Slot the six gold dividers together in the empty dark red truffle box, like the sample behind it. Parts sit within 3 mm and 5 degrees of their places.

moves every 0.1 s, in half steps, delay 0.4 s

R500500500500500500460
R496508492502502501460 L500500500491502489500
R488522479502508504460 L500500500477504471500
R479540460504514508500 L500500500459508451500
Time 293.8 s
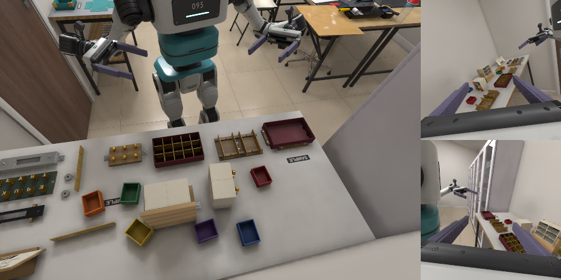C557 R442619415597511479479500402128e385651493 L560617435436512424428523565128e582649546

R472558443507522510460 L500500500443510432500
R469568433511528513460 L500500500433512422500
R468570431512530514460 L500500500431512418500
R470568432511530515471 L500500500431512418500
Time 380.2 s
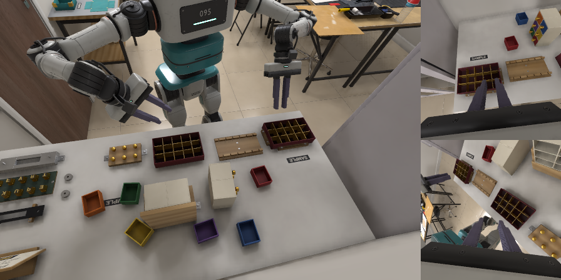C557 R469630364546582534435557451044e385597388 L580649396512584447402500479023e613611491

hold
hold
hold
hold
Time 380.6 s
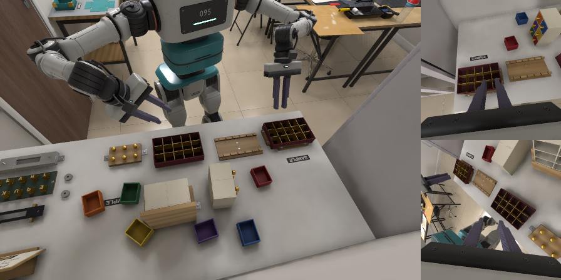C557 R469630364546582534435557451044e385597388 L580650395512584447402500479023e613611491

done
